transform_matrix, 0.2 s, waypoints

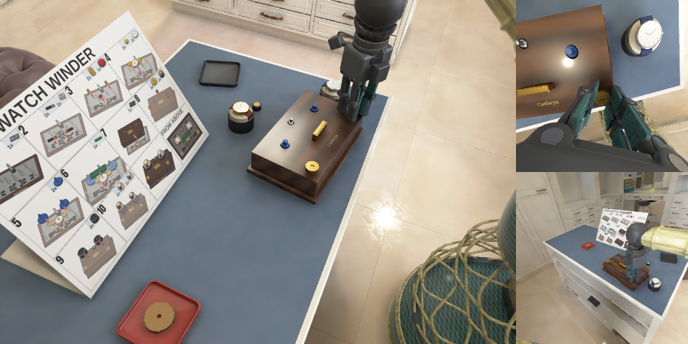R 573 -169 84, 0 0 -100, -83 -56 0, 22. Base. Camera 768 517 653, 0 -65 -76, -100 -4 3
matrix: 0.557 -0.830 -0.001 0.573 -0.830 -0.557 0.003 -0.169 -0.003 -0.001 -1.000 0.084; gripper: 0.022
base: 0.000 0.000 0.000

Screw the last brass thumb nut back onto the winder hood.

matrix: 0.163 -0.987 0.000 0.573 -0.987 -0.163 0.004 -0.169 -0.004 -0.001 -1.000 0.083; gripper: 0.009
